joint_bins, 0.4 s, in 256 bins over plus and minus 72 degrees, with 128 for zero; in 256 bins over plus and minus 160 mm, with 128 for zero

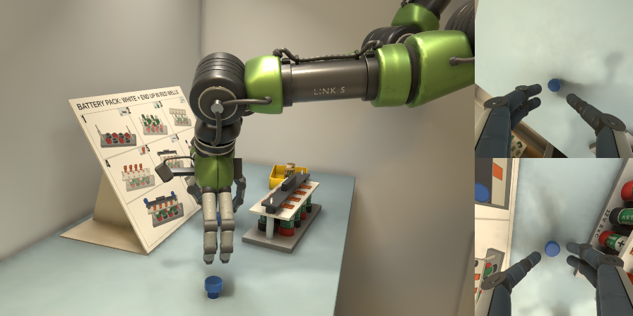R joints -14 29 51 -10 -52 -160, 648 -88 47, -17 0 -99, -98 3 17, 38, tips 0 -28 145, 12 27 147, -12 27 147. L joints -6 33 50 26 -77 101, 653 151 73, -4 24 -97, 16 -96 -25, 38, tips 0 28 146, 12 -27 147, -12 -27 147. Torso joints 840. Base. Camera 642 675 348, -3 -97 -25, -100 2 4

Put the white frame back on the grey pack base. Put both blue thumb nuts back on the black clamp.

128 128 128 128 128 128 78 128 128 128 128 128 128 128 128 128 130 126 124 127 146 150 77 128 128 128 128 128 128 128 128 128 128 128 128 128
